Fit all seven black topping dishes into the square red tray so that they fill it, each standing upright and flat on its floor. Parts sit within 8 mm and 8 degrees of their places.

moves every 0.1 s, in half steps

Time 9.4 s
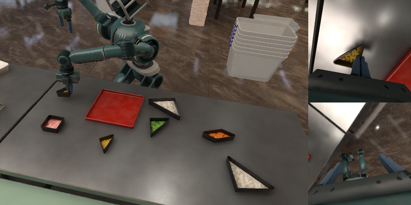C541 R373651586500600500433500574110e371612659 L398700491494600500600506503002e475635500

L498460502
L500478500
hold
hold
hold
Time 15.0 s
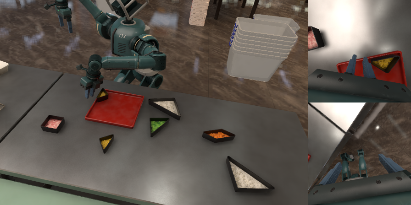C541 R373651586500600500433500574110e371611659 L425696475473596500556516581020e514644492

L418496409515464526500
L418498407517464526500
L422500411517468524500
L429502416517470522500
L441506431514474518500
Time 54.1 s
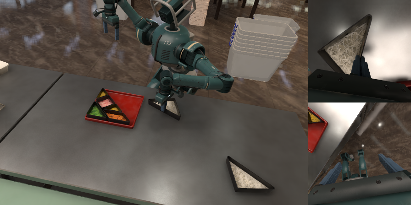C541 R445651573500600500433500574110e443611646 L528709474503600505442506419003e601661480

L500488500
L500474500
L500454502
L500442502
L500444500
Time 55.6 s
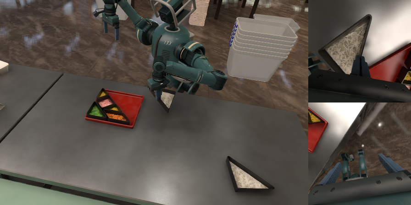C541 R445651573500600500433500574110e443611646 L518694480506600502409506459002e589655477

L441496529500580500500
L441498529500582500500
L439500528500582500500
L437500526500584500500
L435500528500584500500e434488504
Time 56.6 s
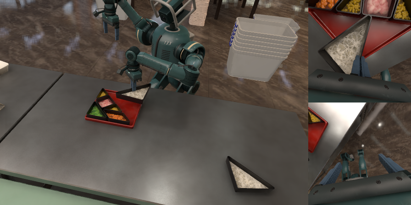C541 R445651573500600500433500574110e443612646 L483694496503600494458507590002e553652479

L433504530498578500500
L437504530498572500500
L451504524500556500500
L466506518500538500500
L485504508500518500500
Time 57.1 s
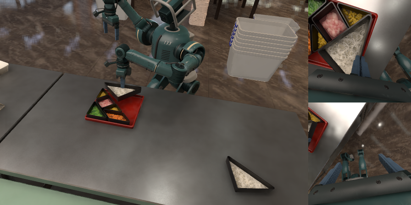C541 R445651573500600500433500574110e443612646 L469696503499600493514507599002e540654484

L496500502
L500498500498500502500
hold
hold
L502504502
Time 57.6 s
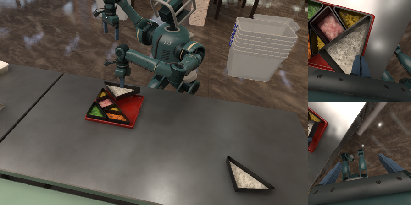C541 R445651573500600500433500574110e443612646 L468696504498600492517508598002e540654484

L502512504500502500500
L502528502
L500538500
L500538500
L500530500498500500500
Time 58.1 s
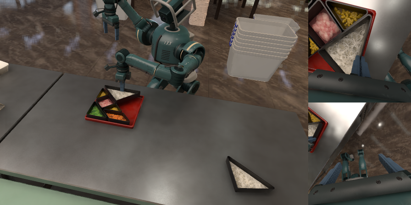C541 R445651573500600500433500574110e443612646 L468704504498600493518507598002e540657483

L500522500
L500514500
hold
L500500500
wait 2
L500500500500500500517
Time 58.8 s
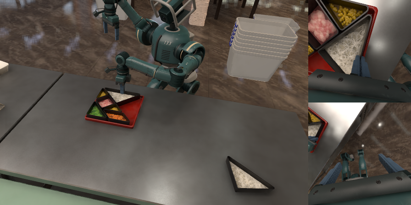C541 R445651573500600500433500574110e443612646 L469707504498600492518508598002e540659483

hold
hold
hold
hold
hold
L500484500
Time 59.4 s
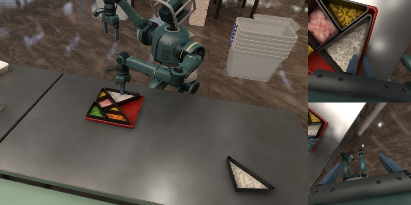C541 R445651573500600500433500574110e443612646 L469707504498600492518508598019e540659483

L500456500
L511450493500494500500
L530470478498486498500
L555486457496474497500
L579490438491462495500e570486477
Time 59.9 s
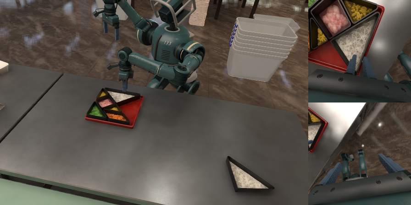C541 R445651573500600500433500574110e443612646 L475699499500600490507510599019e546655481

L597492422489452493500e588482477
L606492414487448496500e597472484
L610494414485446496500
L612492412483444496500
L612494412483446496500
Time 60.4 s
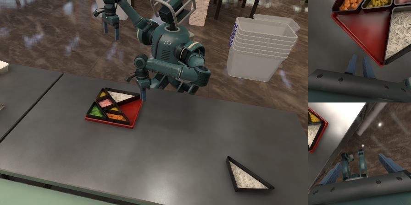C541 R445651573500600500433500574110e443611646 L503697476510598481461522589019e571651477

L610496412482446498500
L608496414480448500500
L608496414480448500500
L612496412478448501500e577512517
L610496414476448503500e571514519
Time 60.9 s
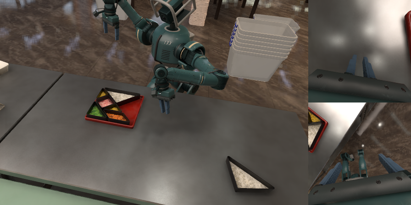C541 R445651573500600500433500574110e443611646 L532696452522593472424534555019e594655479

L610496412474448503500e563514520
L608498414474450503500
L606498414472452505500
L608500412473452507500
L606500414471452508500
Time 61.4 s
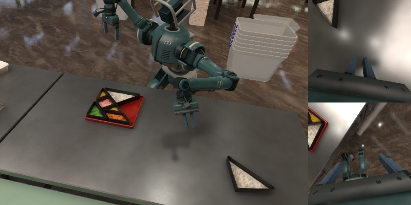C541 R445651573500600500433500574110e443611646 L562695428532587463407536506019e609660484

L608498414469452508500
L606498414467454510500
L606500412467454510500
L604502413465456510500
L604502413463458513500
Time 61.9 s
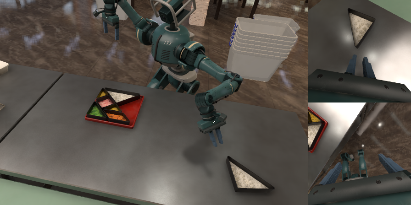C541 R445651573500600500433500574110e443611646 L591695405542579455413522456019e615664487

L603502417463460513500
L593502424467464512500
L577504436471470510500
L556506451477478507500
L532504468485488506500
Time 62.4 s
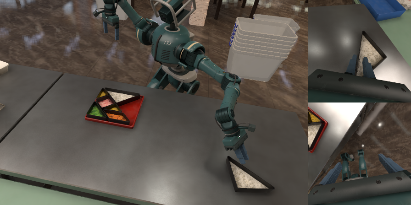C541 R445651573500600500433500574110e443611646 L614696387549570449430497429019e612664485

L510500485492496503500
hold
hold
hold
hold
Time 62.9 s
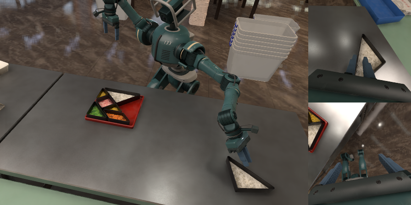C541 R445651573500600500433500574110e443611646 L615696385549569448431494427019e611664485

L512508486
L525516477
L524524479
L516528484
L509532493
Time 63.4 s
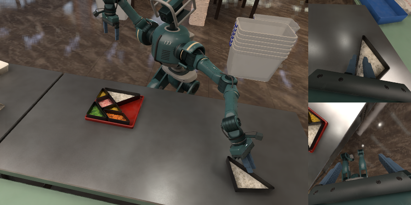C541 R445651573500600500433500574110e443611646 L620702380549569448431494427019e608665483

L502534498
L500526500
L500516500
hold
hold
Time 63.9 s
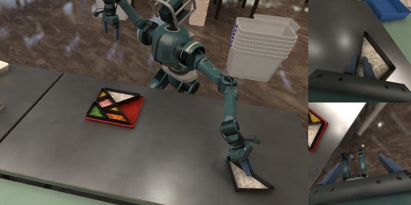C541 R445651573500600500433500574110e443611646 L620707380549569447431494428019e608666483

L500500500500500500480
hold
hold
hold
L500498500
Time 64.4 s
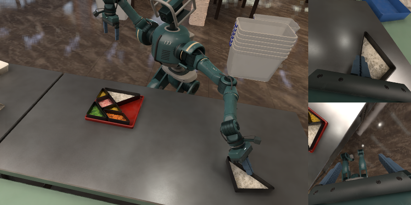C541 R445651573500600500433500574110e443611646 L620707380549569447431494428003e608666483

Re500500502 L500488500e500490500
L500476500
L498454500
L498440500
L498444500
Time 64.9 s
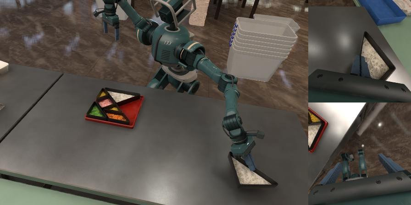C541 R445651573500600500433500574110e443611646 L620697380549570448431494428003e607663483

L500458500
L500478500
hold
L500498500
hold
L496498502500502500500
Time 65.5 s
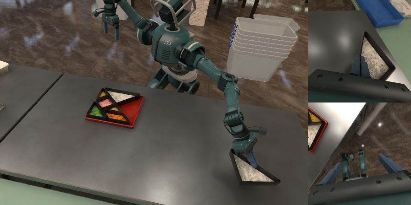C541 R445651573500600500433500574110e443611646 L620693380549569448431494428003e607662483

L481496510500506500500
L463492523498508500500
L438492536498514500500
L421494546498518500500
L408494554500520500500
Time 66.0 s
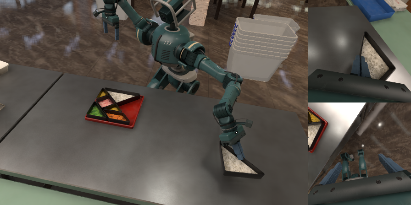C541 R445651573500600500433500574110e443611646 L605692389543569441423494437003e615664487

L402496558500522502500
L399498561500522502500
L399498561500522502500
L397498561500522500500
L397500563500522500500
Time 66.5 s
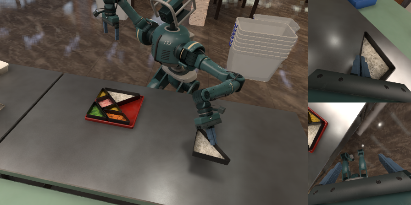C541 R445651573500600500433500574110e443611646 L578692406530569434411494454003e619665490

L395498565500522502500
L395498565500522502500
L395500567500522500500
L392502570500524500500e472486483
L392500570500524502500e465482480
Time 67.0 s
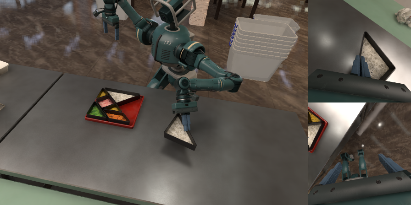C541 R445650573500600500433500574110e443611646 L551692424515569429404493474003e615664487

L394500572500522502500e459480477
L394502574500522502500
L394500574500522500500
L392502572500522500500
L390502570500522502500
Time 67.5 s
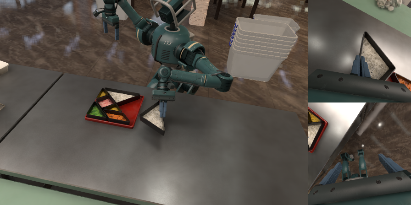C541 R445651573500600500433500574110e443611646 L522693445500569428400493494003e599659480

L390504572500522502500e419478478
L390504576500524502500
L399502577500522502500
L416504571500520502500
L437504558500516502500
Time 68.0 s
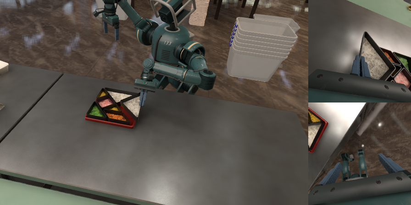C541 R445651573500600500433500574110e443612646 L496694465485569429401492514003e576655476

L457506542500510500500
L478504521
L495500507
L500498502500502502500
hold
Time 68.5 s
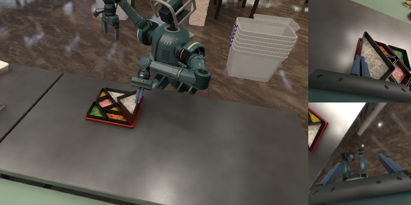C541 R445651573500600500433500574110e443612646 L492695469482569430402492517003e570655476

hold
L500506500
L500514500e500498500
L500528500
L500536500
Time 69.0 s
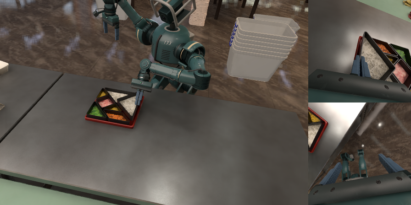C541 R445651573500600500433500574110e443611646 L492699469482569430402492517003e570655476

L500538500
L500530500
L500522502
L500512502
L500506500
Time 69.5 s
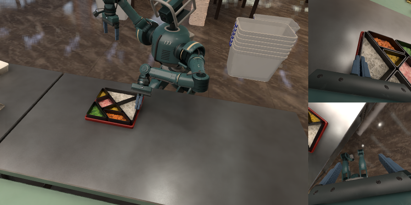C541 R445651573500600500433500574110e443611646 L492706469482569430402492517003e570659475

hold
hold
hold
L500502500498500500517
hold
hold
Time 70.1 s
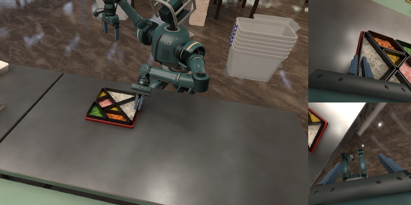C541 R445651573500600500433500574110e443611646 L492706469482569430402492517016e570659475

hold
hold
hold
L500486500
L500458500
L504428503500500500540
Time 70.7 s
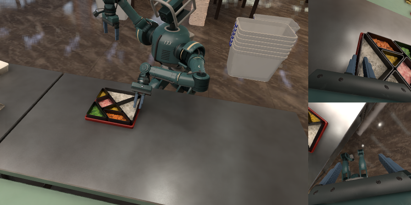C541 R445651573500600500433500574110e443611646 L492702469482569430402492517020e570658476

L511408511500500500540e511456507
L521404522500500500540
L532410532500500500533
L534434534e520456512
L530456529e520454514
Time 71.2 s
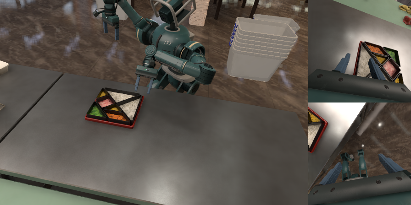C541 R445651573500600500433500574110e443611646 L498679475482569430402492517060e574646478

L521476520e513468510
Le507486505
hold
hold
hold
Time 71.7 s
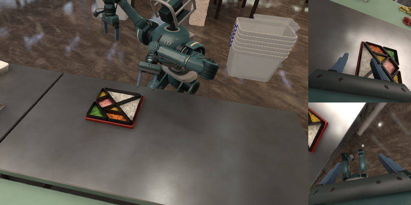C541 R445651573500600500433500574110e443611646 L501676478482569430402492517066e576642479

hold
hold
hold
hold
hold
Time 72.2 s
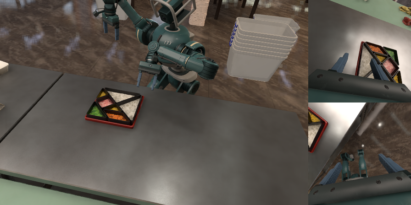C541 R445651573500600500433500574110e443611646 L501676478482569430402492517066e576642479

hold
hold
hold
hold
hold
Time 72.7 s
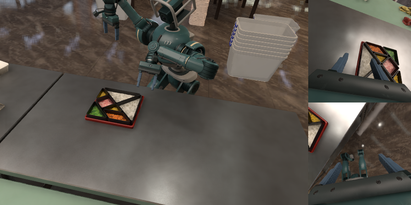C541 R445651573500600500433500574110e443611646 L501676478482569430402492517066e576642479

done
